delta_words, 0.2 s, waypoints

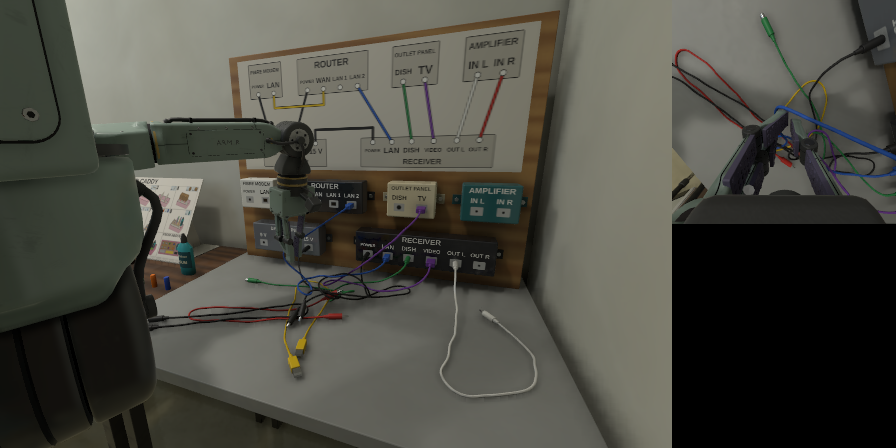R -103 229 651, -6 99 8, 73 -1 68, 16. Base. Camera 1130, 0 25 97, 100 2 0

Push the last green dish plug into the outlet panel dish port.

R left 58 down 4 away 28 ccw 11 close 1 B500500500
